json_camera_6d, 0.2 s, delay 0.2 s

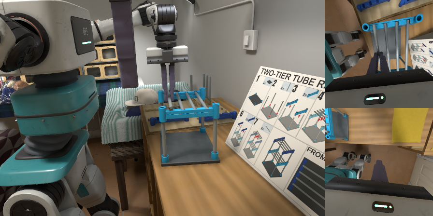R -50 -44 342, 6 95 31, 6 31 -95, 0. L 23 -37 761, 6 94 33, 100 -6 1, 8. Base. Camera 406, -6 -95 -32
{"right": {"position": [-0.050, -0.044, 0.342], "rotation": [0.996, -0.077, 0.040, 0.062, 0.308, -0.949], "gripper": 0.000}, "left": {"position": [0.023, -0.037, 0.761], "rotation": [-0.030, -0.326, 0.945, 0.998, -0.063, 0.010], "gripper": 0.008}, "base": [0.000, 0.000, 0.000]}

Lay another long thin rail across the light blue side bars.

{"right": {"position": [-0.050, -0.043, 0.342], "rotation": [0.996, -0.077, 0.040, 0.062, 0.308, -0.949], "gripper": 0.000}, "left": {"position": [0.023, -0.026, 0.765], "rotation": [-0.030, -0.326, 0.945, 0.998, -0.063, 0.010], "gripper": 0.000}, "base": [0.000, 0.000, 0.000]}
